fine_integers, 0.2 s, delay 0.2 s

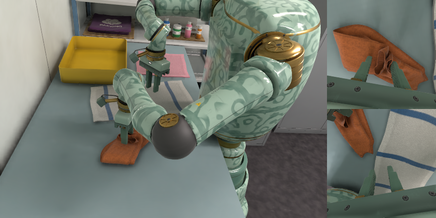R 341 -44 936, 0 2 -100, 66 -75 -1, 28. L 426 127 842, 0 1 -100, -33 -94 -1, 44. Base. Camera 413 751 1431, -13 -79 -60, -99 8 11
34061,-4373,93623,-29253,-11045,-69,2831,42553,12705,84191,-30917,5258,1,4447,0,0,0

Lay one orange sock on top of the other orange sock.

34078,-4384,93643,-29253,-11044,-69,2831,42186,8836,84190,-30914,5259,5,4447,-1,3,1
